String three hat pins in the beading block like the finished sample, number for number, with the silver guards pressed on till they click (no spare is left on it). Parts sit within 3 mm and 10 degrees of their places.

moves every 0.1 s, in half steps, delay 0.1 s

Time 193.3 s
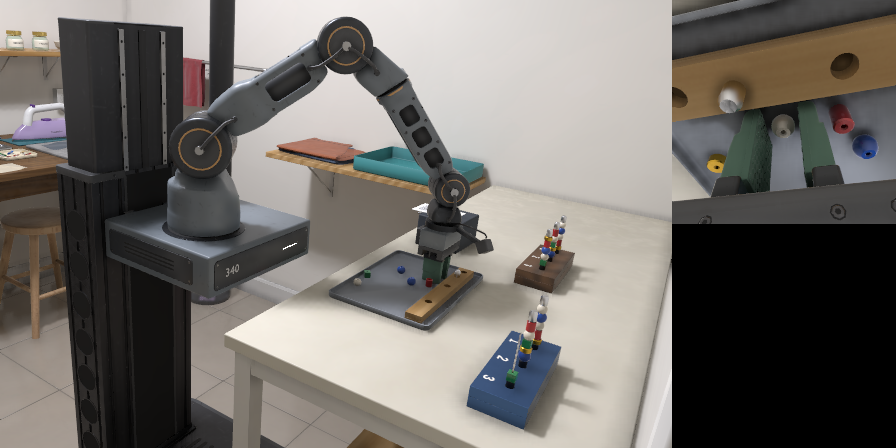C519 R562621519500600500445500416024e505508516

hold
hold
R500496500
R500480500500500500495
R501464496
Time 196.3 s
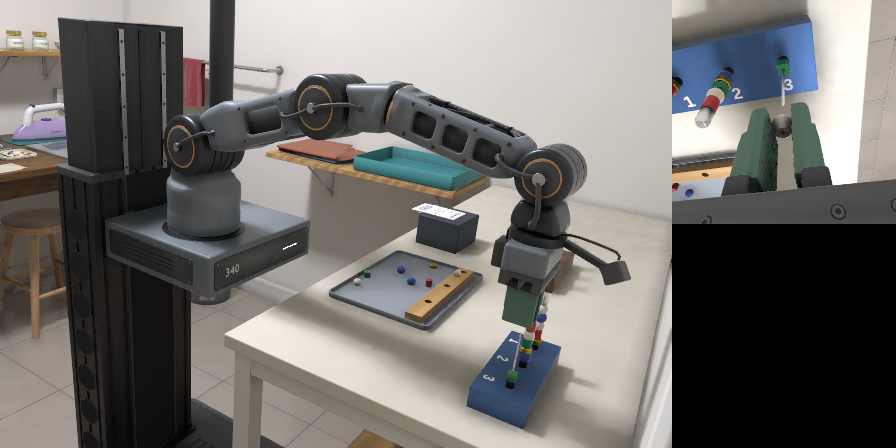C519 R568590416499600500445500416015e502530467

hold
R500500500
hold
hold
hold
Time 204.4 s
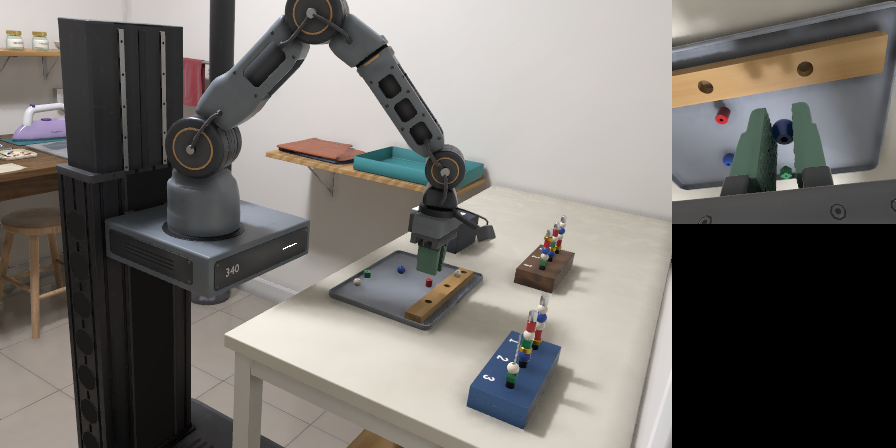C519 R554605490500600501445500416016e493497503

R522462398
R522464396
R522464396
R524466396
R524468396
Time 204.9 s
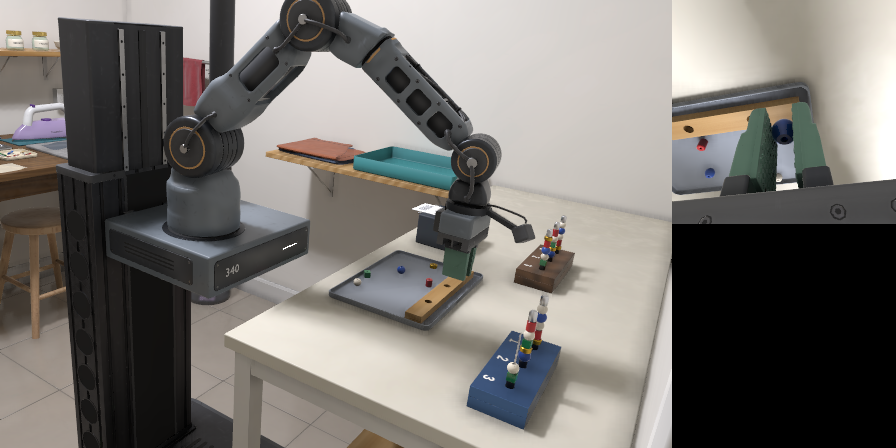C519 R559595463500600501445500416016e493499492

R522470394
R522472394
R524476394
R524480394
R524488394
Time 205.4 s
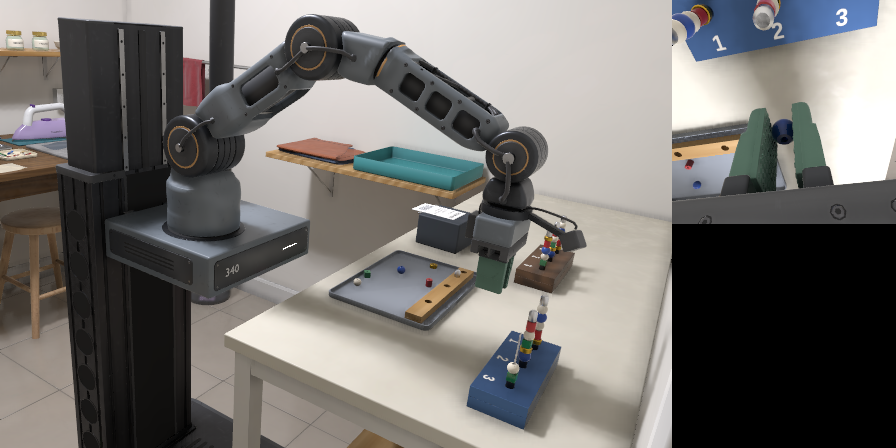C519 R565588435499600501445500416016e497510480

R524496398
R519512422
R511522451
R505518476
hold
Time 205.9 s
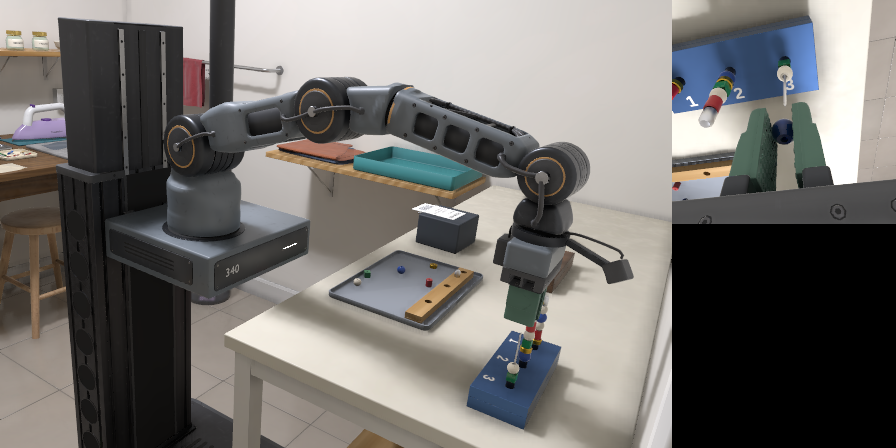C519 R569590415499600500445500416016e503531467

hold
hold
hold
R502500500
R502504500
R502510500
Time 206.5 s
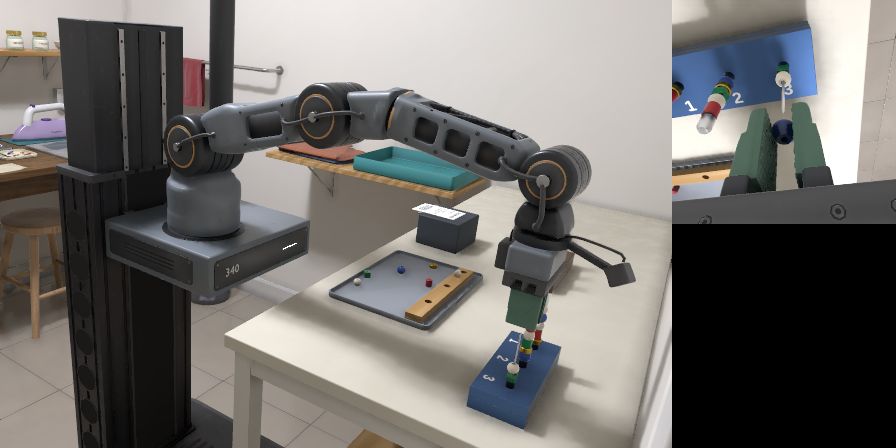C519 R569590415500600500445500416016e503533467

R502512500
R500512500
R500512500
R500512500
R500512500
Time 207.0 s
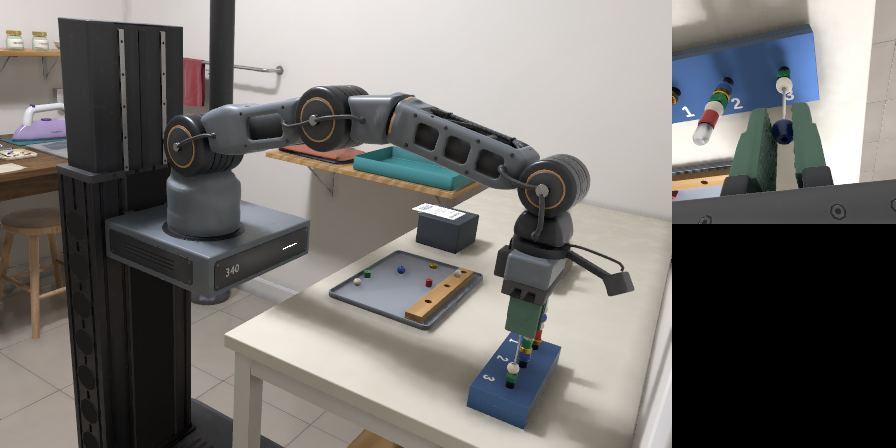C519 R570593415500600500445500416016e503534467

R500508500
R500504500
hold
hold
hold
R500520500
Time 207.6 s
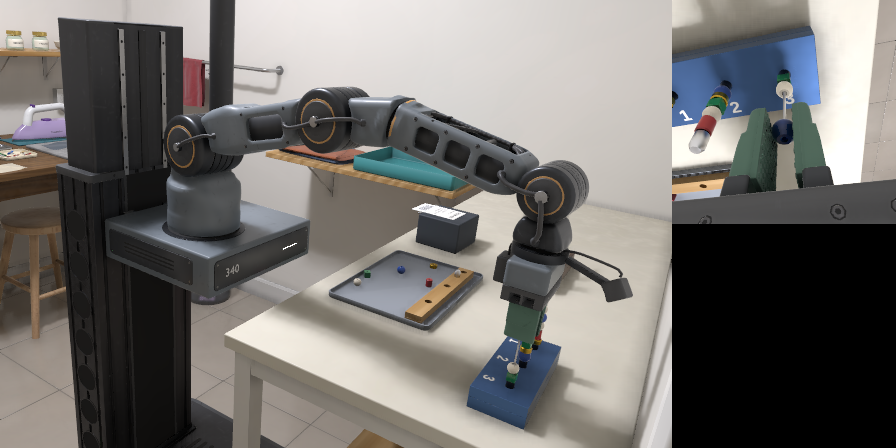C519 R570595415500600500445500416016e504535467

R500540500
R500552500
R500546500500500500510
R500528500
R500510500
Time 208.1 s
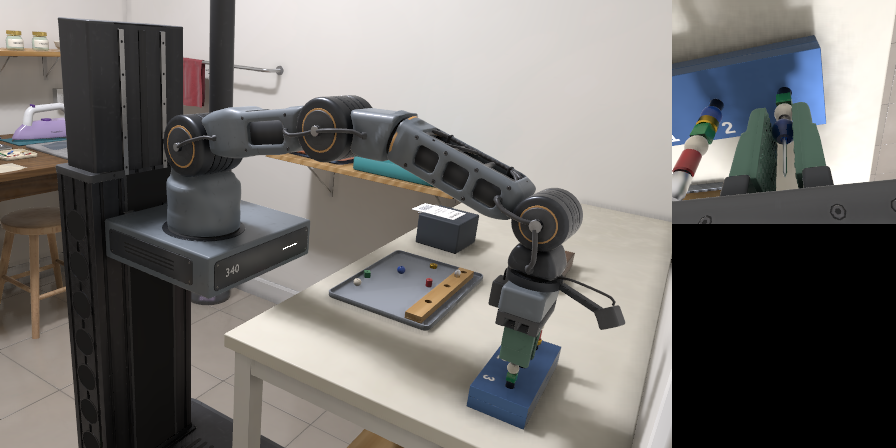C519 R570604415499600500445500416016e504538466

R500502500
R500496500
R500478500
R500454500500500498495
R500436500
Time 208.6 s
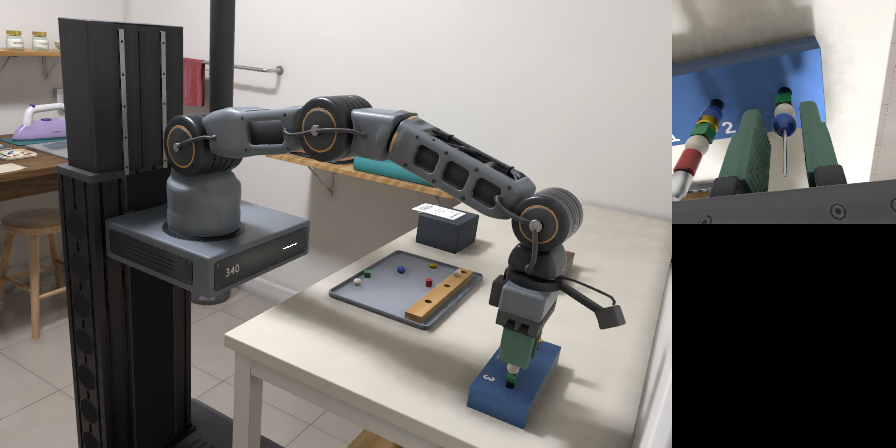C519 R570602415500600500445500416026e504538466

R499430506500500500500
R496444530
R492464559
R487484585
R485498599
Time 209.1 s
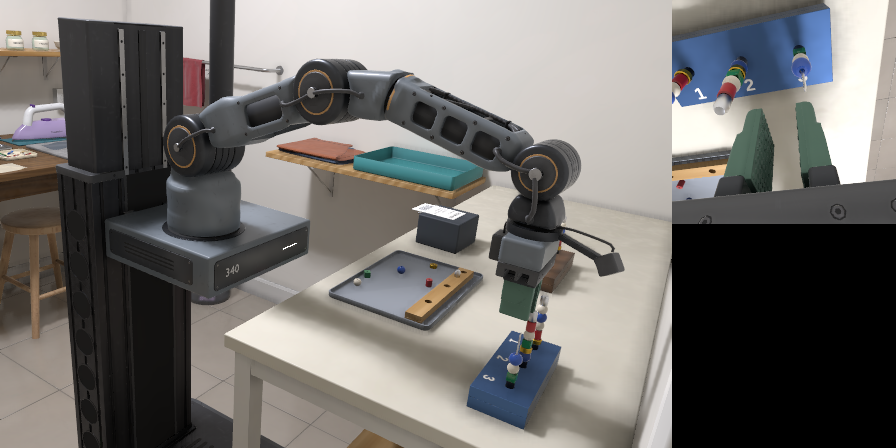C519 R569589423500600500445500416021e502525471

R486508607
R486514607
R484520607
R484524605
R486526605
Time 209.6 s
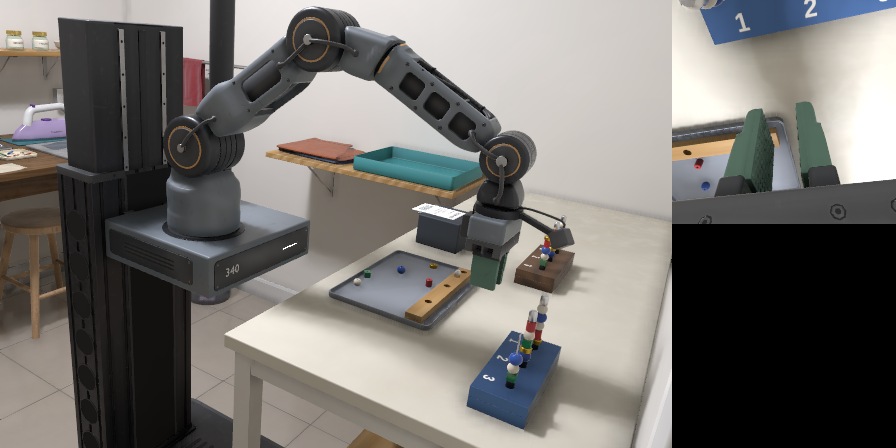C519 R565592450500600500445500416021e497507484

R486526603
R486528603
R484530603
R484534603
R486536601
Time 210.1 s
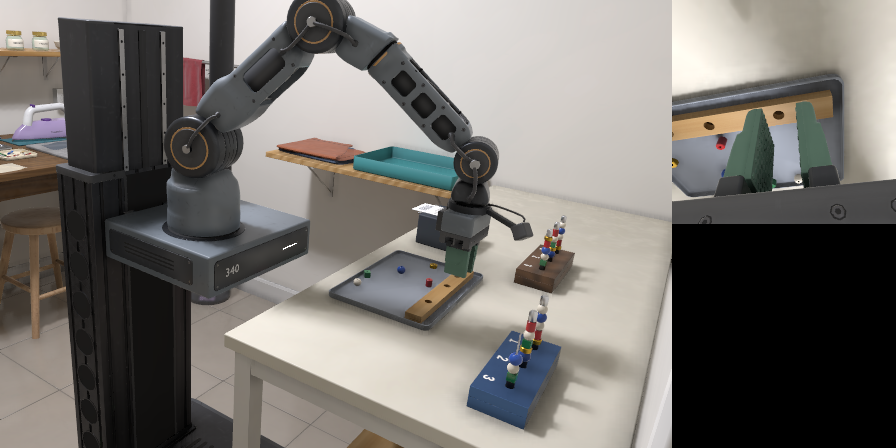C519 R561599477500600500445500416021e495500496

R486536601
R487538599
R485542595
R488546587
R491544565
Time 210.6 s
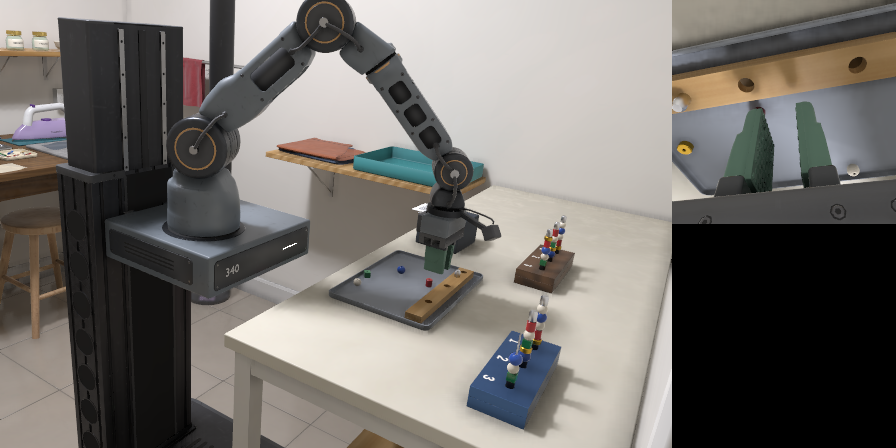C519 R558610503500600500445500416021e497500507

R494538542
R497522520500500500500
hold
hold
hold
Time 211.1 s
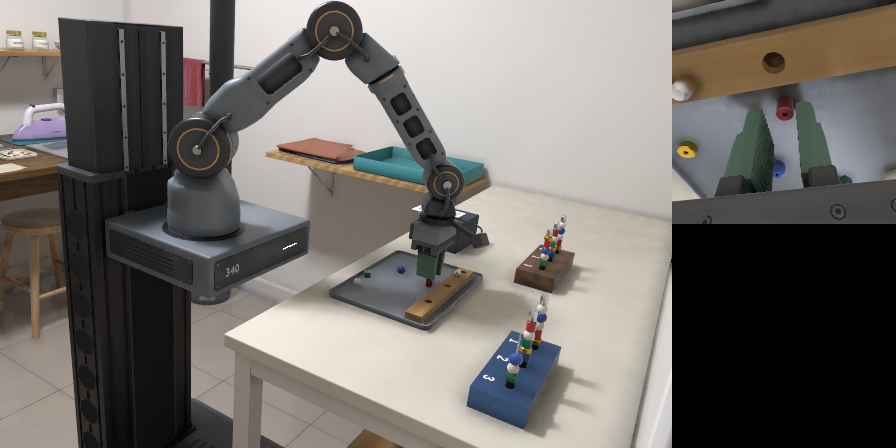C519 R557616511500600500446500416021e500503512

hold
R500514498
R498526498
R498526500
R500518500
R500510500
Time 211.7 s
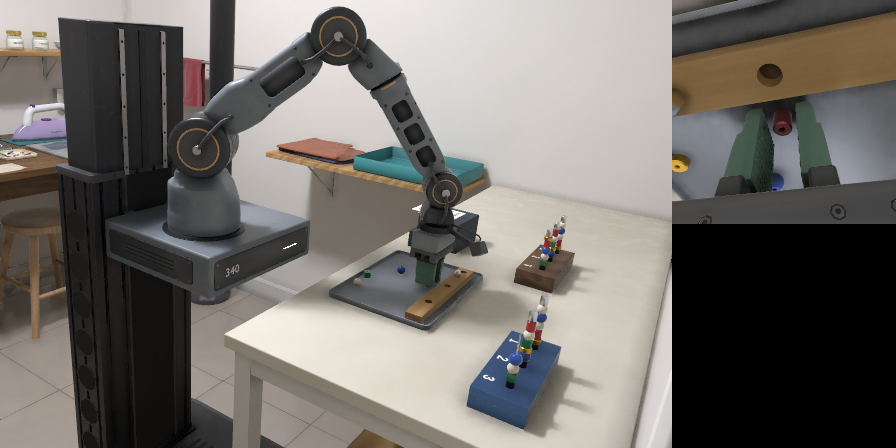C519 R557620511500600500445500416021e502505512

hold
hold
R500500500500500500488
hold
hold
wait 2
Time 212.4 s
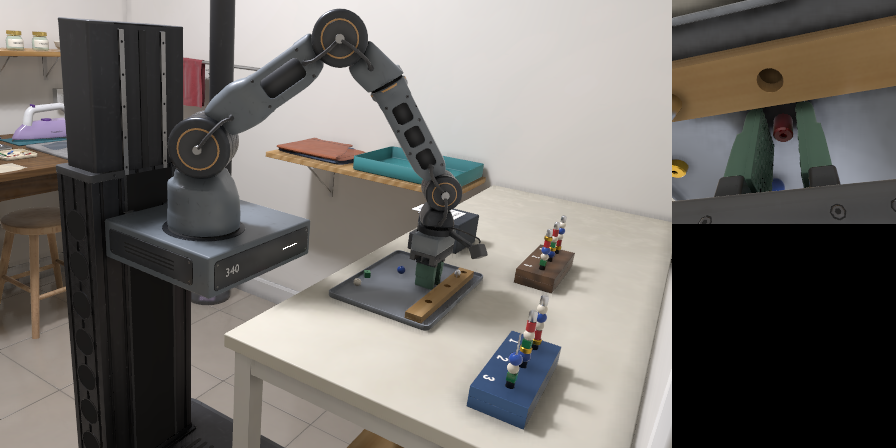C519 R557621511500600500446500416017e503506512

hold
R500496500
R500480500500500500496
R501462496
R503452478
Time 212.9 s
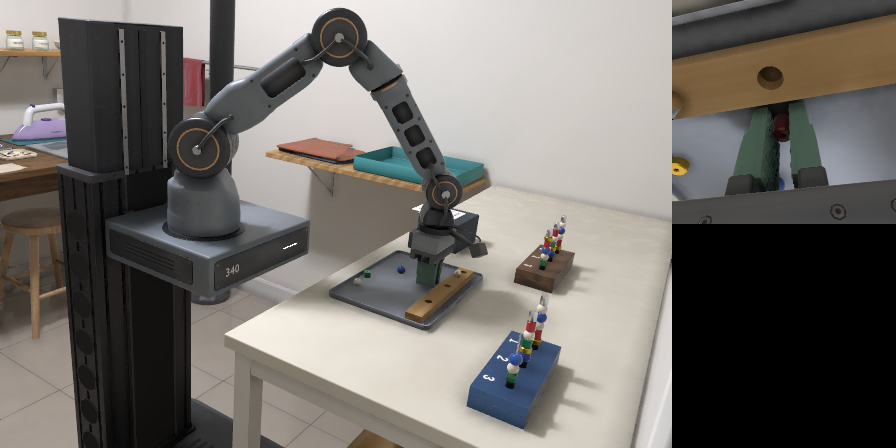C519 R557620511500600500446500416012e502505512

R504452456
R509452431
R512452413
R513456403
R512460399
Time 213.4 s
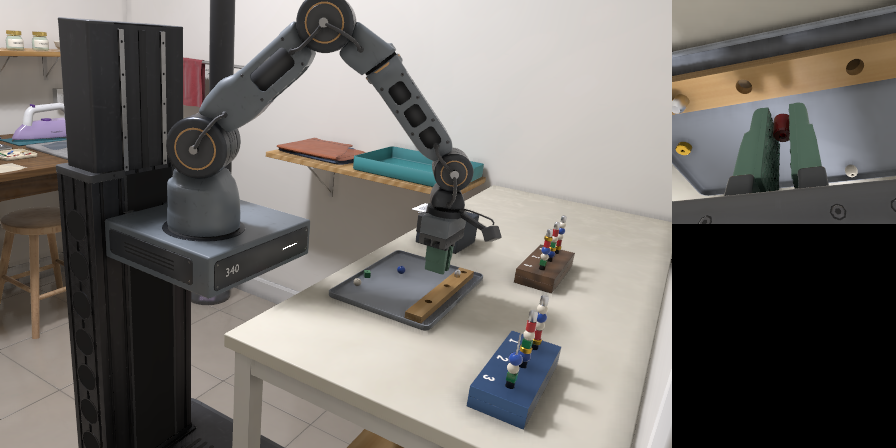C519 R559607498500600500446500416012e497500506

R514464399
R514466397
R514468397
R512470397
R514472397
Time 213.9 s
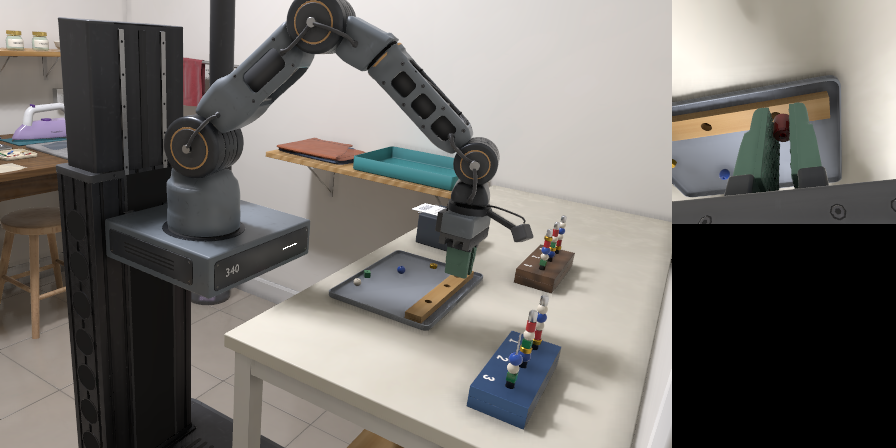C519 R562598471500600500446500416012e495501495

R514472397
R514474395500500500500
R514476395
R514478395
R514482395
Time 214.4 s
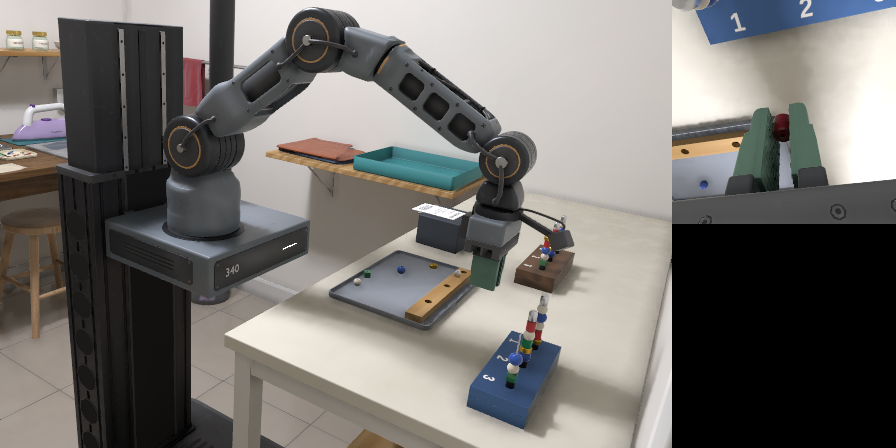C519 R565591444500600501446500416012e497508483

R512486397
R513494401
R510504423
R509514449
R505510475
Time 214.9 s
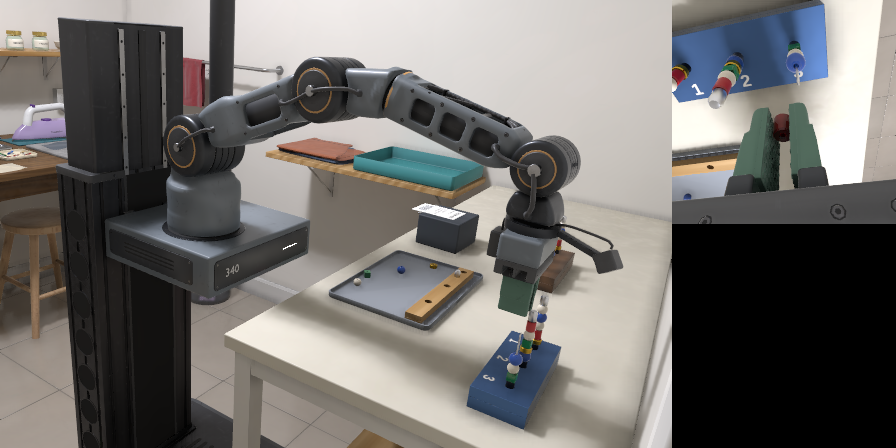C519 R568588419499600501445500416012e502526469

R503504490
hold
hold
hold
R500504502
R500510500
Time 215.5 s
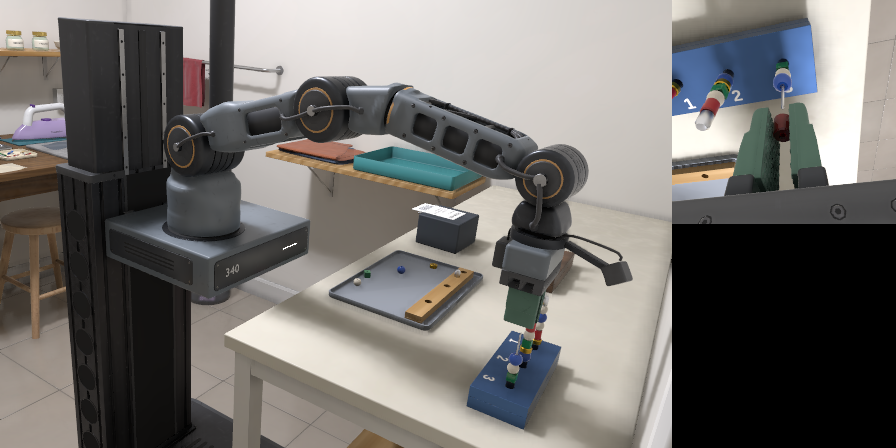C519 R569590415500600500445500416012e502531467

R500512500
R500512500
R500512500
R500512500
R500512500
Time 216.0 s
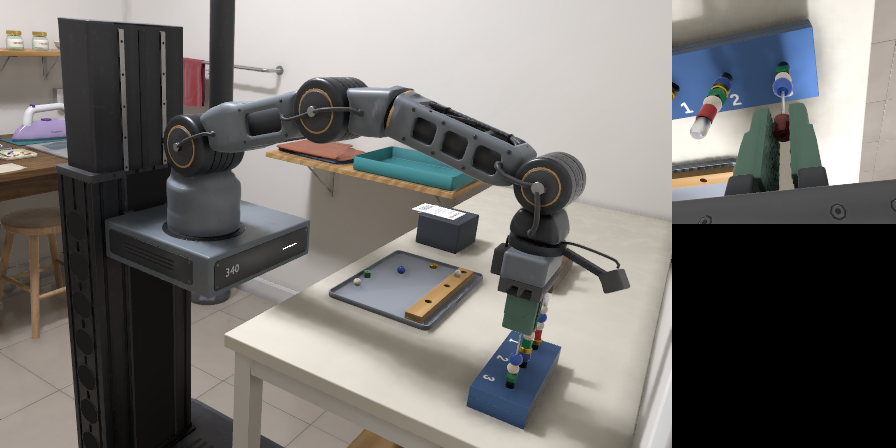C519 R569593415500600500445500416012e503531467

R500510500
hold
hold
hold
R500512500
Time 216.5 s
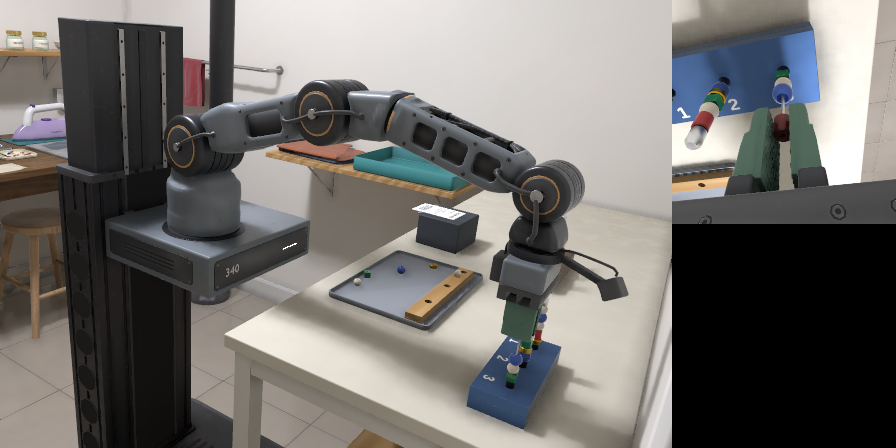C519 R569595415500600500445500416012e503532467

R500526500
R500534500
R500528500500500500513
R500518500
hold
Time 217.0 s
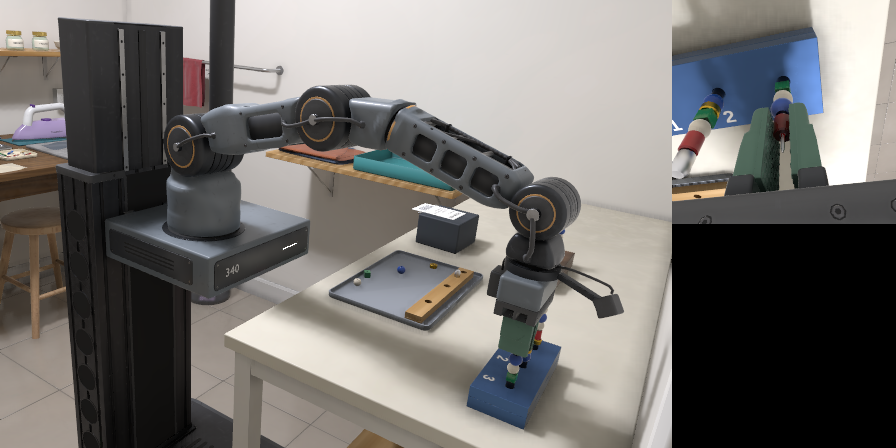C519 R569601415500600500445500416013e503534467

hold
R500496500
R500476500
R500454502
R499444510500504500500
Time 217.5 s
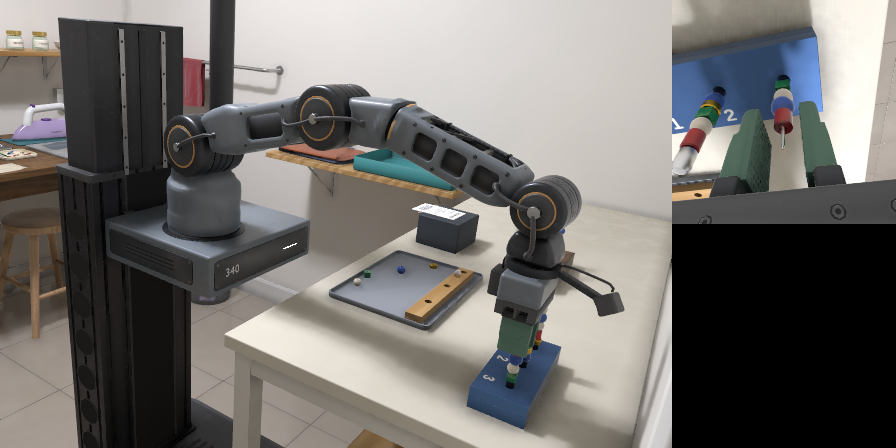C519 R569598415500600500445500416025e503534467

R499448524500508500500
R498464556500518500500
R496480586500528500500
R494494606500532500500
R493502610500534500500
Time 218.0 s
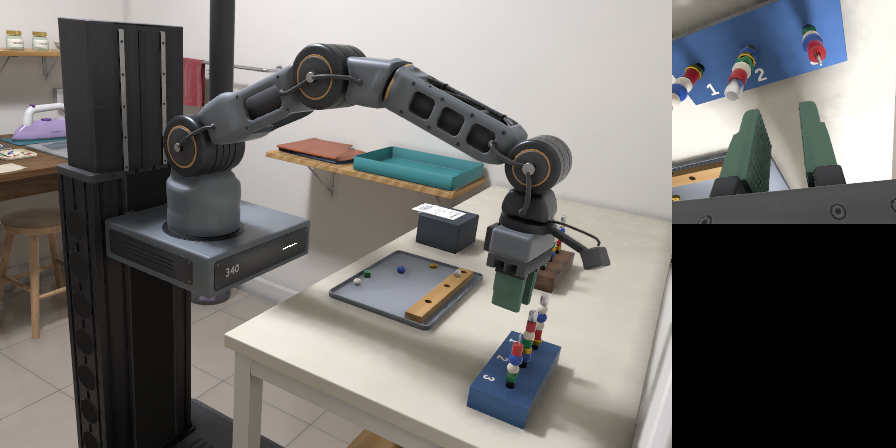C519 R568589429500600500433500426025e501519473

R493510610500536500500
R495514610502536502500
R495518610502536500500
R495520610500536500500
R493520610500536500500
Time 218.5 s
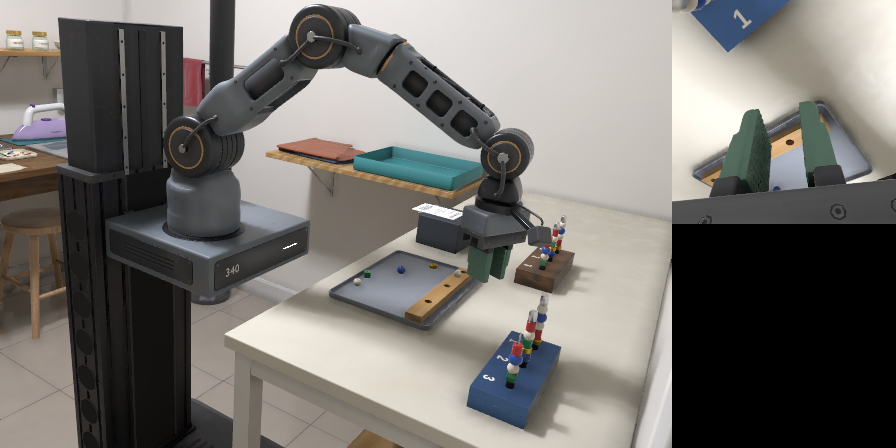C519 R567592458500600500413500450025e497506488

R495520608500536500500
R495524608502536500500
R493526608502534500500
R495526608500534500500
R495526608500536500500
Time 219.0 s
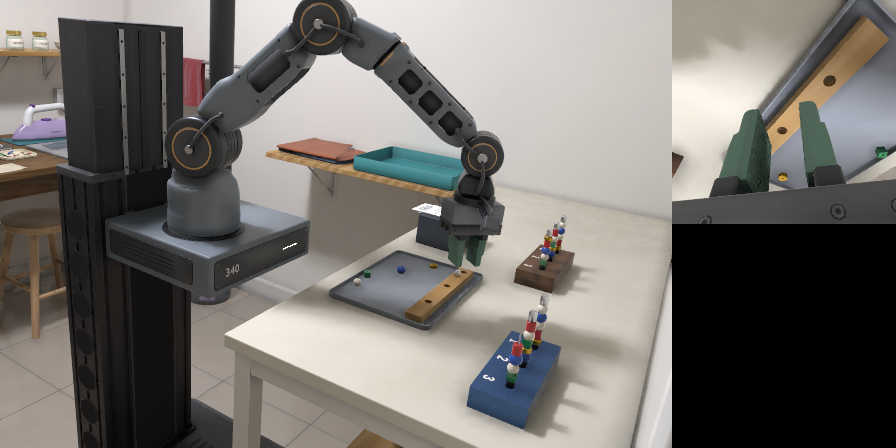C519 R566598486500600500402500480025e497501500

R495530608500536500500
R494532606500534500500
R494534606502534500500
R494536606502534500500
R496538602500534500500
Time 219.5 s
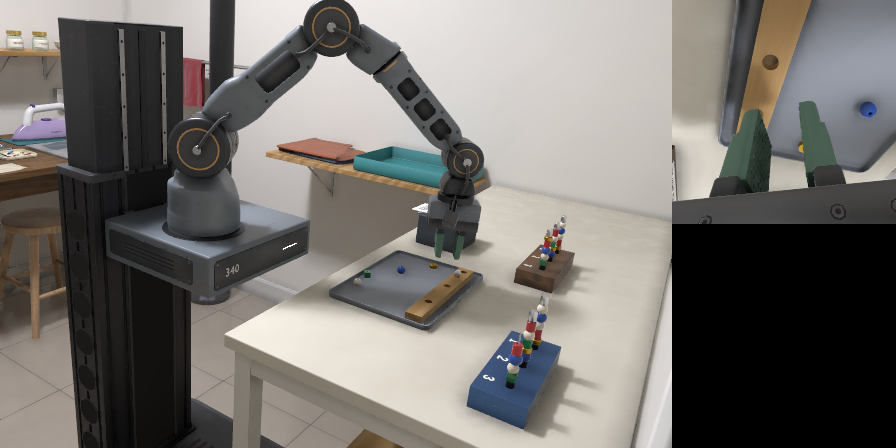C519 R565606514500600500401500511025e499501512

R495542594500532500500
R498540572500524500500
R498536548502516500500
R499520522
R499506506
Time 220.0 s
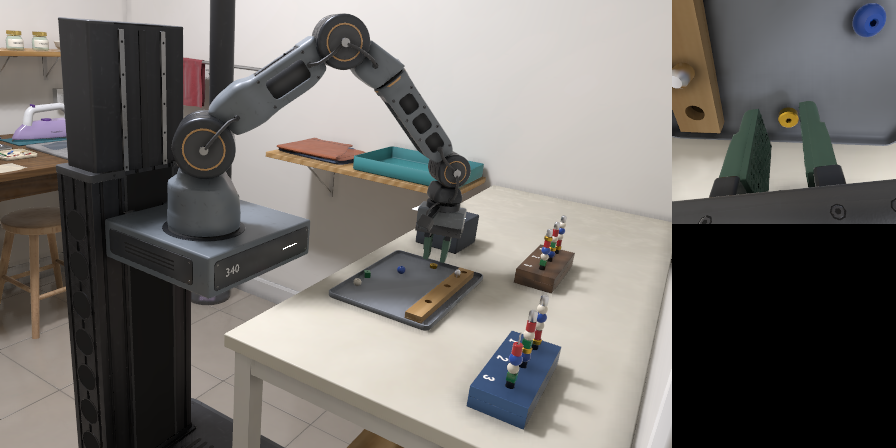C519 R564616534500600500405500532025e503507523

R500500500500500500500
hold
hold
R500514498
R500526498
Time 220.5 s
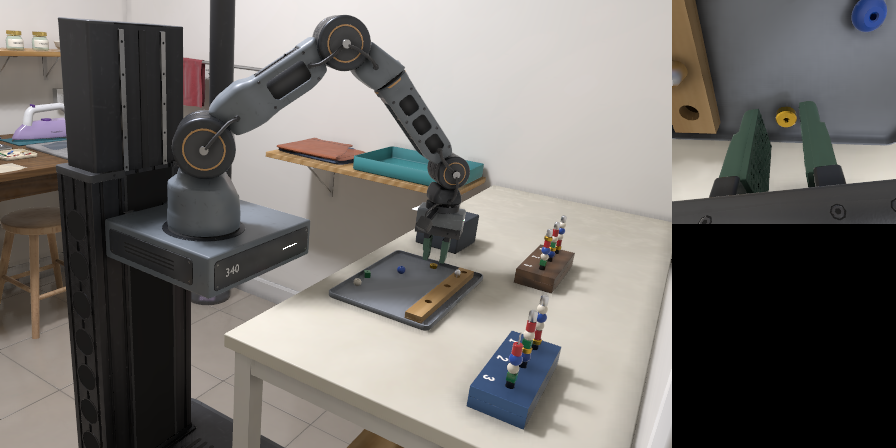C519 R564616534500600500405500533025e503508523

R500526500
R500516500
R500510500
hold
hold
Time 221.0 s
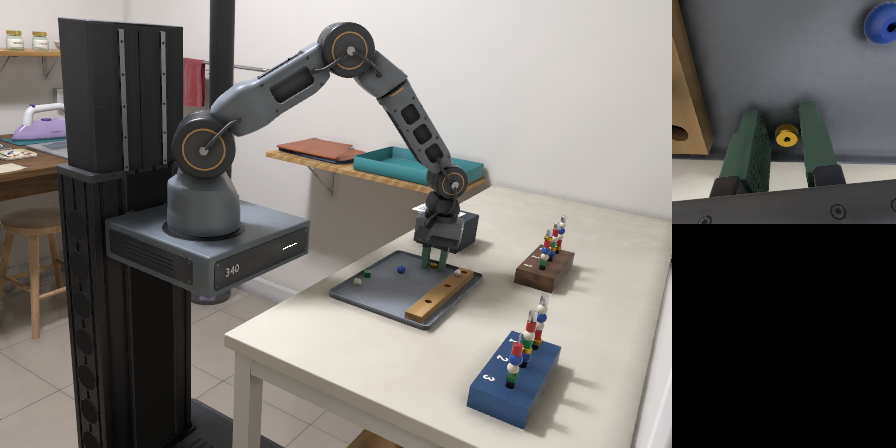C519 R564622534500600500405500533025e506510524

R500500500500500500485
hold
hold
hold
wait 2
R500496500
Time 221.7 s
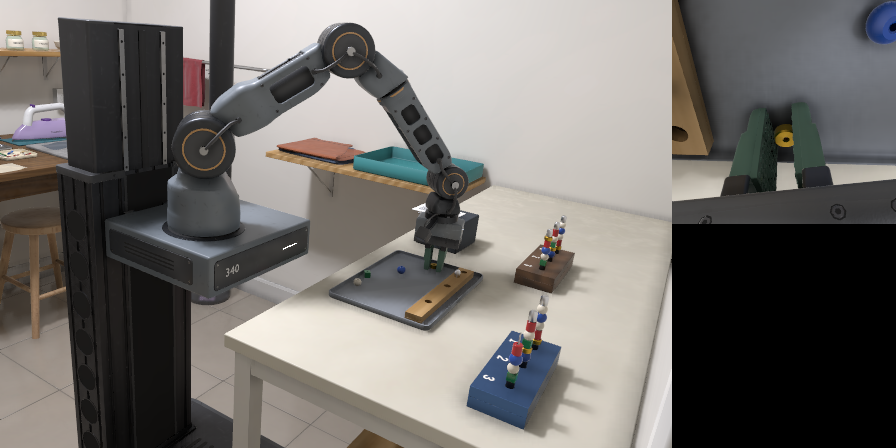C519 R564622534500600500405500533015e506511524

R498480500500500500495
R499462496500500500504
R501456478500494500500
R504460454500486500500
R504464428500478500500
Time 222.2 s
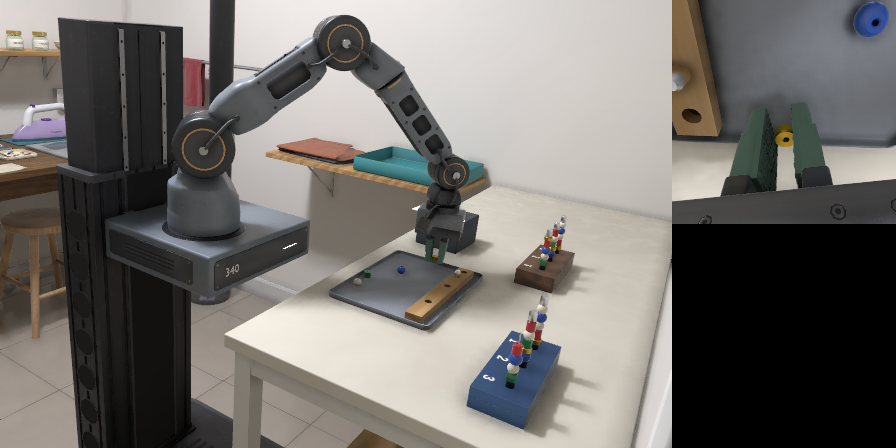C519 R564615532500600500405500531015e503507522

R506462410500472500500
R506460398500468500500
R508462396500466500500
R508464396500466500500
R506468394500466500500
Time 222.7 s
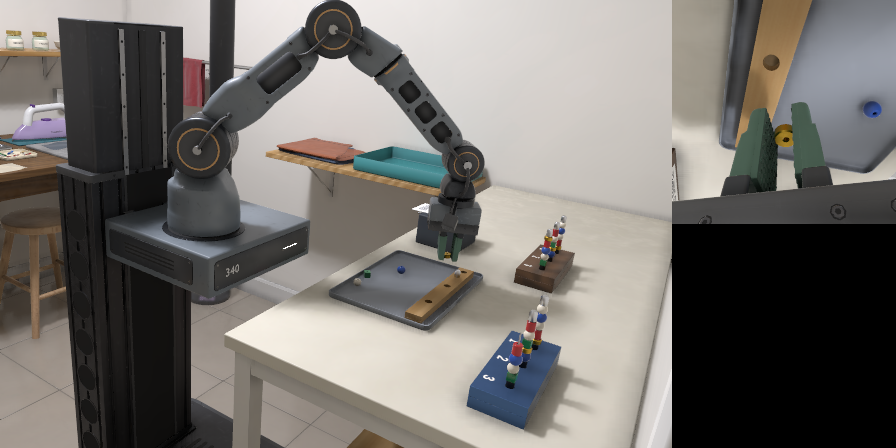C519 R565605509500600500400500506015e499502511

R506468394500466500500
R508468394498466500500
R508470394498466500500
R506472394500466500500
R506472394500466500500
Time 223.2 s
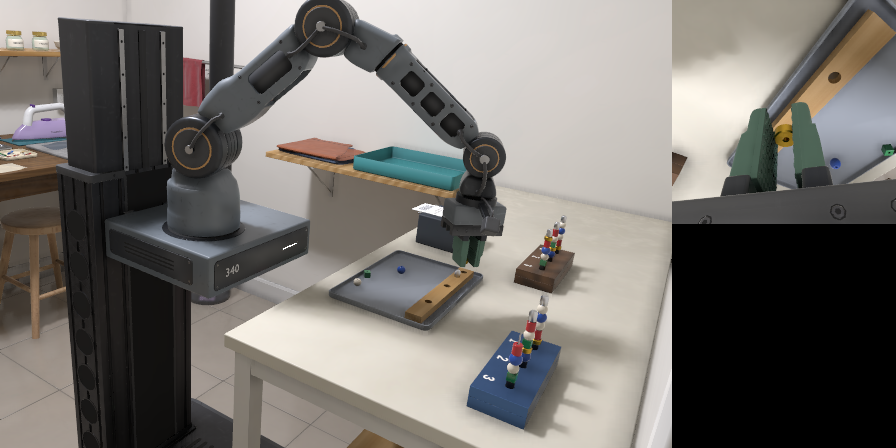C519 R567597482500600500403500476015e498502499

R506474394500466500500
R508474394500466500500
R507476392500466500500
R507478392498466500500
R507480392498466500500
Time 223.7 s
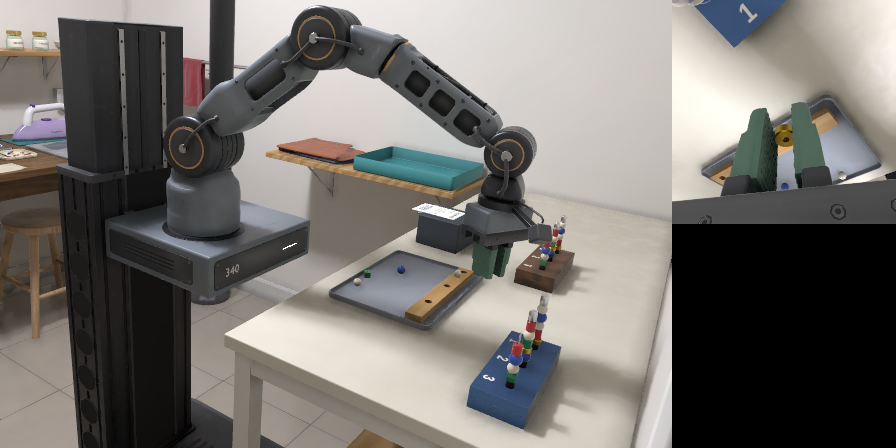C519 R569590454500600501415500448015e498507487

R509482390500464500500
R509486390500464500500
R508492392500466498500
R507500400498468498500
R504514424498476500500
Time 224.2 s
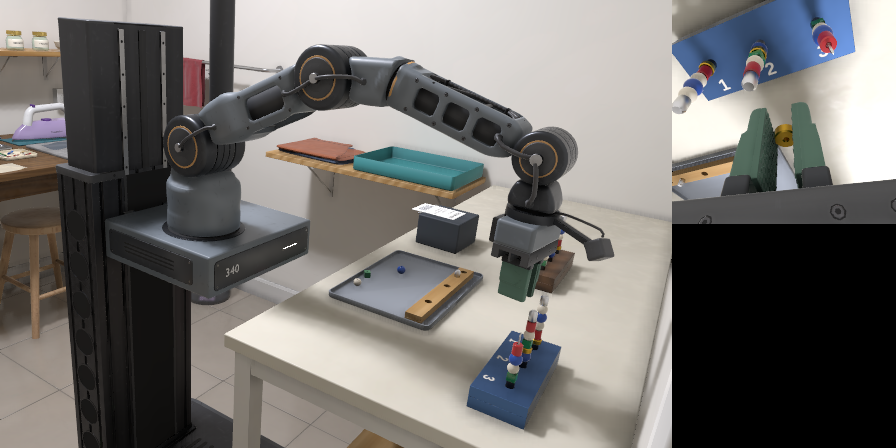C519 R570586425500600501435500424015e502522473

R505522450498484500500
R503516476
hold
R500500500500500500500
hold
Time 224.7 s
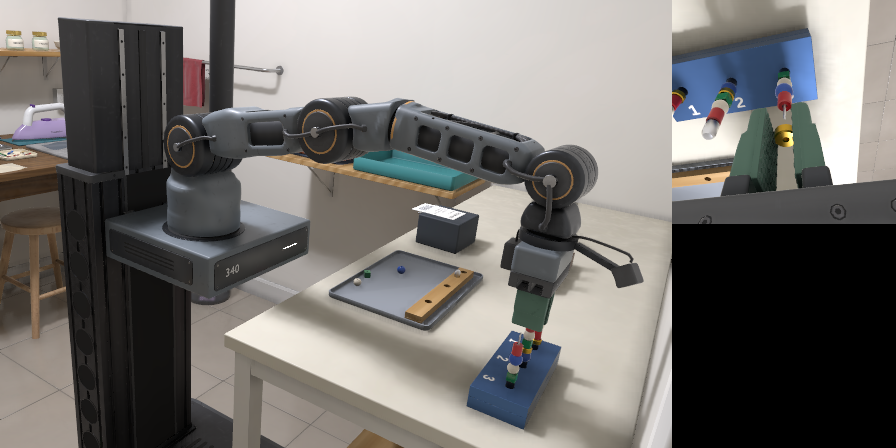C519 R571589414500600500445500416015e504538466

hold
hold
R500504500
R500510502
R500512502
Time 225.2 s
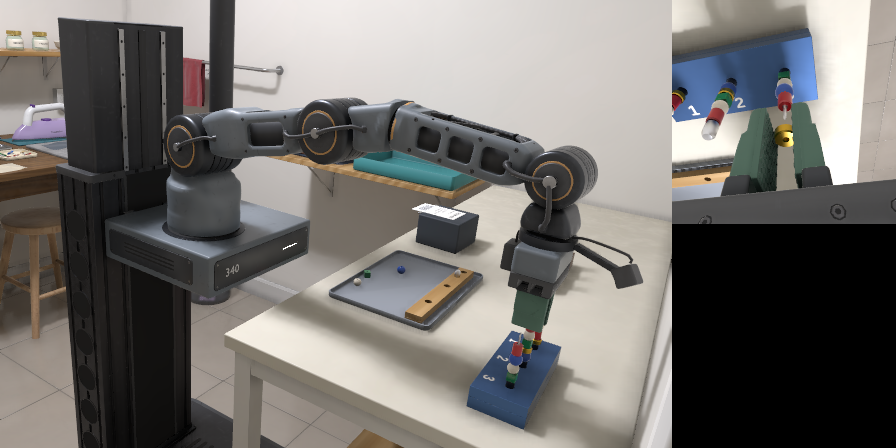C519 R571590414500600500445500416015e504539466

R500510502
R500512500
R500512500
R500512500
R500512500
